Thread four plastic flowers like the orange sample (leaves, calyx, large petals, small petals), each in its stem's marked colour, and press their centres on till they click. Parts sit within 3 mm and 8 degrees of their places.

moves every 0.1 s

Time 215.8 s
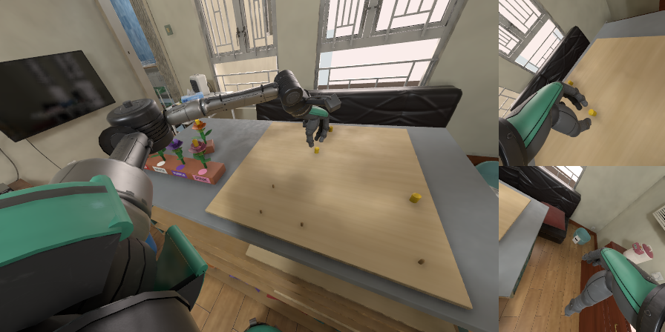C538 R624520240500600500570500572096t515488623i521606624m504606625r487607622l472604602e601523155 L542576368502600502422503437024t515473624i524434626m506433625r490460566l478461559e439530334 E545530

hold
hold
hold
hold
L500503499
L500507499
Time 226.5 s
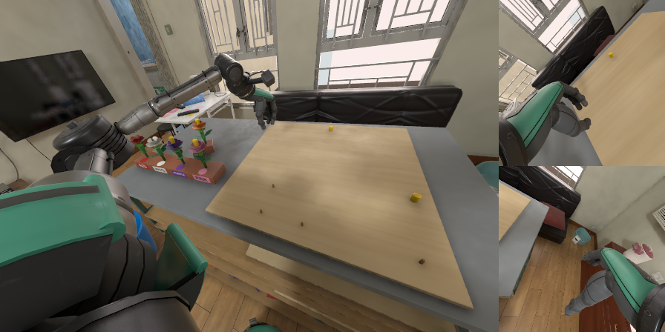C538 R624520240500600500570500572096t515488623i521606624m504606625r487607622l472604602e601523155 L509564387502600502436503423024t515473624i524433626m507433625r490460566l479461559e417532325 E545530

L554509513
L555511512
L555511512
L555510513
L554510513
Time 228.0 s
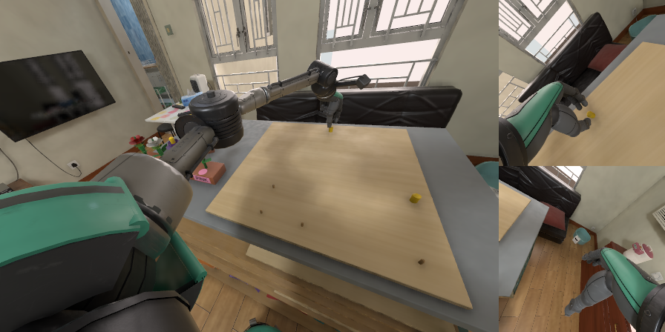C538 R624520240500600500570500572096t515488623i521606624m504606625r487607622l472604602e601523155 L567578399502600503437503423024t515473624i524433626m507433625r490460566l479461559e479531332 E545530

hold
L500503500
L500507499
L500510499
L500511500
L500509500
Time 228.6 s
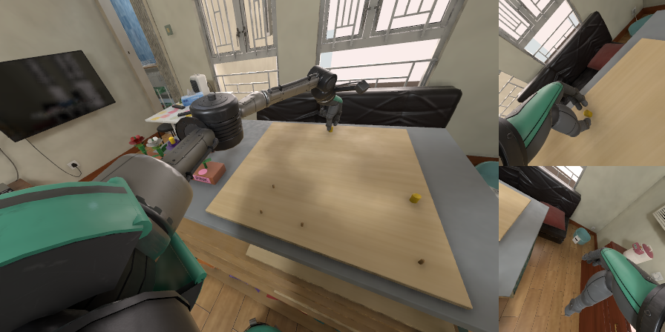C538 R624520240500600500570500572096t515488623i521606624m504606625r487607622l472604602e601523155 L567582399502600503437503423024t515473624i524433626m507433625r490460566l479461559e479533333 E545530

L500506500
hold
L499501500
Lt500497500i500504500m500503500
Lt500495500i500507500m500505500
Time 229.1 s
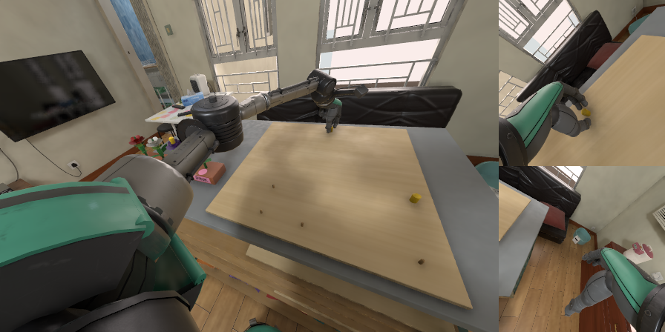C538 R624520240500600500570500572096t515488623i521606624m504606625r487607622l472604602e601523155 L567584399502600503437503423023t515472624i524434626m507434625r490460566l479461559e479534333 E545530

Lm500505500
Lt500496500i500507499m500505500
Lt500496500m500505500
Lt500496500m500505500
Lt500499500i499501500m500501500
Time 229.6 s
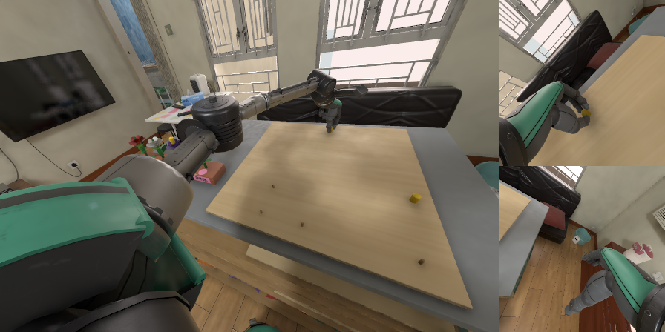C538 R624520240500600500570500572096t515488623i521606624m504606625r487607622l472604602e601523155 L567584399502600503437503423009t515467625i524442625m507442625r490460566l479461559e479534333 E545530

Lt501497498i499502499m500500499r500499498l500500498
L500499500r500500497
L500496500t501494499i499504499m499502499l500500497
L500492500t501495500r499500497
L500487500l500499498
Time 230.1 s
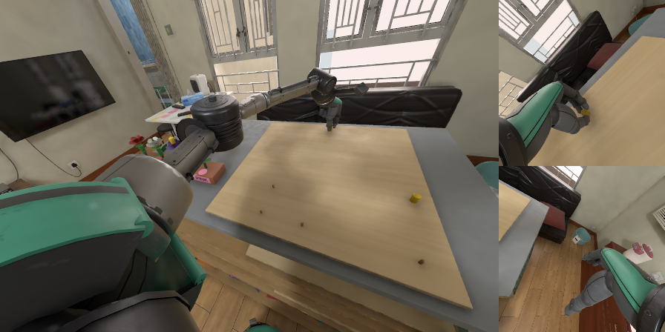C538 R624520240500600500570500572096t515488623i521606624m504606625r487607622l472604602e601523155 L567583399502600503437503423008t515466624i524442626m506442625r490460562l479461556e479533333 E545530

L500485500m500502500r500499498
L500489499i500504499r500499499
L500495499
Lt500495498l500500499
Li499504499
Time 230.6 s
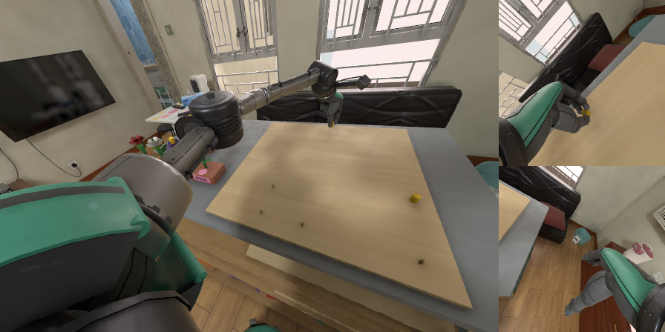C538 R624520240500600500570500572096t515488623i521606624m504606625r487607622l472604602e601523155 L567578399502600503437503423008t515466625i525443626m506443625r490459561l478460555e479532333 E545530

L498499500t500494498r500499499
L491495499t501494499
L482491498
L469489496e460492507
L458487495i499505498e451491507
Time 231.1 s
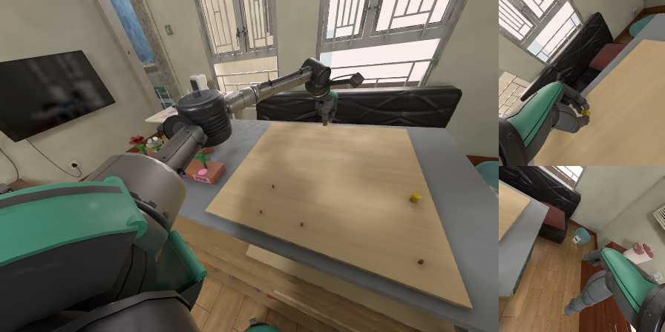C538 R624520240500600500570500572096t515488623i521606624m504606625r487607622l472604602e601523155 L560576398502600503437504423007t514466625i524443626m506443625r490458560l478460554e470530335 E545530

L449486494
L446485493
L444485492
L444484493
L444485493
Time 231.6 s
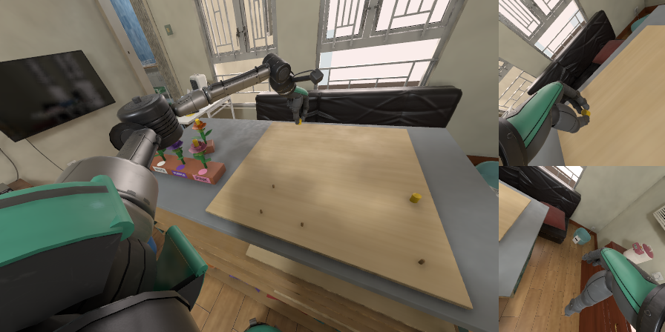C538 R624520240500600500570500572096t515488623i521606624m504606625r487607622l472604602e601523155 L533568395503600503437504423007t514466625i524444625m506443625r490458560l478460554e441529334 E545530

L444485493
L444485493
L444485493
L444485493499500501500
L444485493
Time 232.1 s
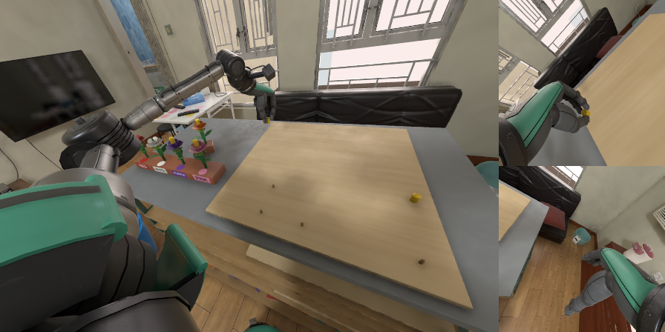C538 R624520240500600500570500572096t515488623i521606624m504606625r487607622l472604602e601523155 L507561392502600503437504423007t514466625i524444625m506443625r490458560l478460554e418531326 E545530

L444485493t502494498r500500499l501500499
L444485493
L444485493
L444484493e476509477
L444484493e479511478
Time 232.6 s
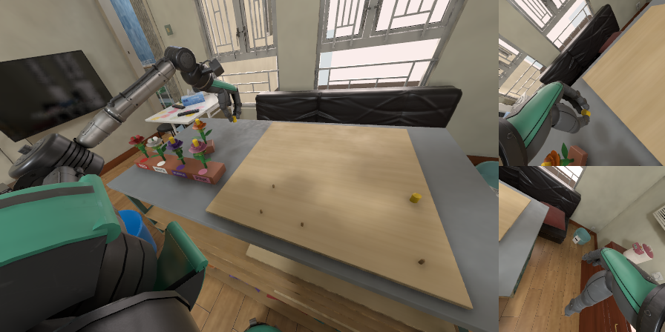C538 R624520240500600500570500572096t515488623i521606624m504606625r487607622l472604602e601523155 L476553388502600503437504423007t514466624i524443625m506443625r490458559l479460553e403535313 E545530

L444486493499500501500e482511480
L445486493e486510481
L444487493e488509482
L444492493e489510482
L444497494e489510482
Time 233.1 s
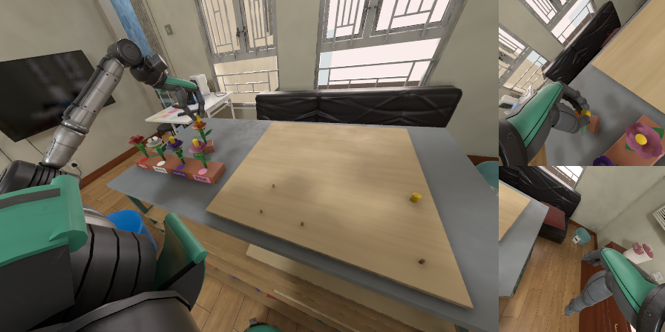C538 R624520240500600500570500572096t515488623i521606624m504606625r487607622l472604602e601523155 L447546385502600502437503423007t514466624i524443625m506443625r490458559l479460553e395540302 E545530

L443502494e490509482
L442503493e492509483
L443503493
L445503493499499501500
L451504494
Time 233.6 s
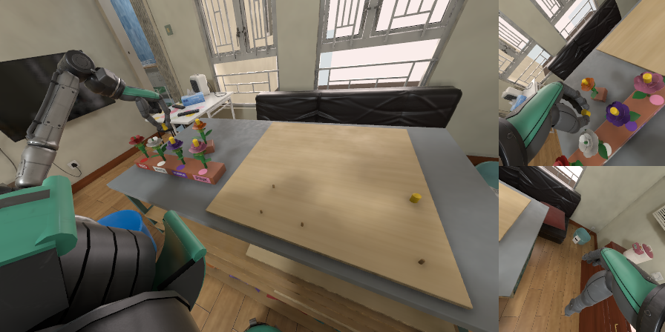C538 R624520240500600500570500572096t515488623i521606624m504606625r487607622l472604602e601523155 L420547382502600502437503423007t514466624i524443625m506443625r490458559l479460553e391545294 E545530

L459505495
L473507497
L485508498
L494506499
hold
